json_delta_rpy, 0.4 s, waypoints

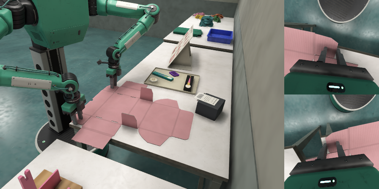R 484 -268 814, -1 8 -100, -25 97 8, 31. L 388 95 814, 2 -7 -100, -26 96 -8, 31. Base. Camera 1131 -714 1422, -46 72 -52, 82 57 5

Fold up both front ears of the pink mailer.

{"right": {"position": {"x": -0.6, "y": 4.2, "z": 17.8}, "rotation": {"roll": 1.4, "pitch": 0.3, "yaw": 0.2}, "grip": 0.27}, "left": {"position": {"x": 2.4, "y": -3.3, "z": 17.0}, "rotation": {"roll": -1.2, "pitch": -0.3, "yaw": 0.0}, "grip": 0.27}, "base": {"forward": 0.1, "left": -0.2, "turn_left": 0.0}}
